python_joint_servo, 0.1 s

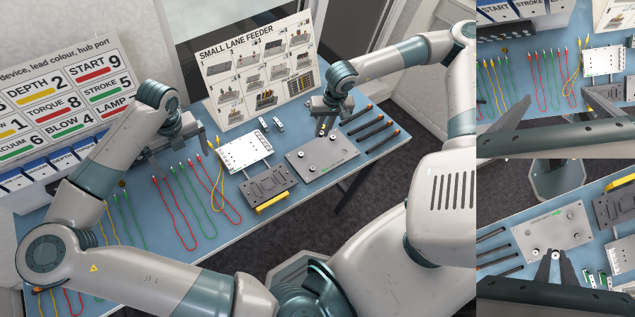R joints 105 47 -103 126 -84 82 -73, 490 -214 960, 1 0 -100, 50 87 0, 19. L joints 110 49 -92 109 106 -98 61, 552 270 1085, 0 0 -100, 0 -100 0, 128. Torso joints 673. Base. Camera 96 315 1775, 47 -23 -85, -50 -87 -4
right.servo_j([1.830, 0.824, -1.803, 2.196, -1.465, 1.435, -1.275])
right.gripper.move(0.019)
left.servo_j([1.913, 0.862, -1.602, 1.901, 1.856, -1.711, 1.057])
left.gripper.move(0.128)
torso.move(0.673)
base.move(0.000, 0.000, 0.000)

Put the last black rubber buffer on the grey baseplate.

right.servo_j([1.858, 0.995, -1.828, 2.360, -1.475, 1.456, -1.281])
right.gripper.move(0.000)
left.servo_j([1.912, 0.861, -1.603, 1.901, 1.855, -1.711, 1.058])
